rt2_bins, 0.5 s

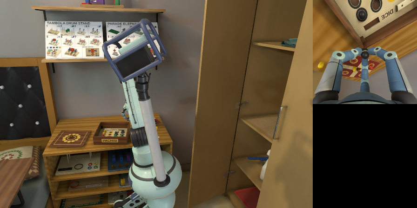R 4 -515 111, 7 -21 -98, 35 -91 22, 18, tips 0 -17 146, 15 9 146, -15 9 146. Base. Camera 86 1085 858, -18 -91 -36, -98 19 1

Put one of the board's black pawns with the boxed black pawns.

0 168 190 111 128 128 128 250 128 127 128 129 128 128 127 128 129 128 128 128
